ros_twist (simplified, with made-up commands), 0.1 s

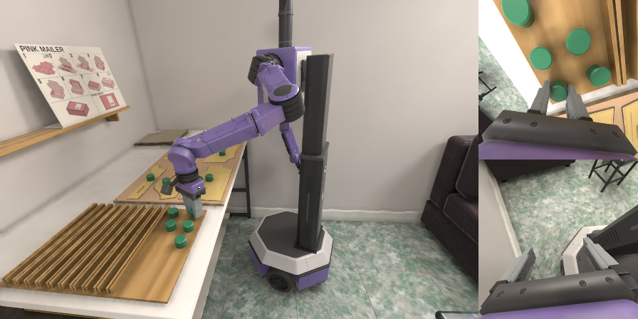R -78 -293 466, -65 14 -75, -1 98 19, 94. L 165 659 829, 0 0 -100, 97 -26 0, 33. Base. Camera -274 1137 1286, 43 -81 -41, -89 -44 -7

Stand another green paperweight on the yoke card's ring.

right_twist: {linear: {x: 0.000, y: 0.000, z: 0.000}, angular: {x: 0.00, y: 0.00, z: 0.00}}
right_gripper: {position: 0.094}
left_twist: {linear: {x: 0.063, y: -0.078, z: 0.117}, angular: {x: 0.00, y: 0.00, z: 0.00}}
left_gripper: {position: 0.000}
cmd_vel: {linear: {x: 0.000, y: 0.000}, angular: {z: 0.00}}
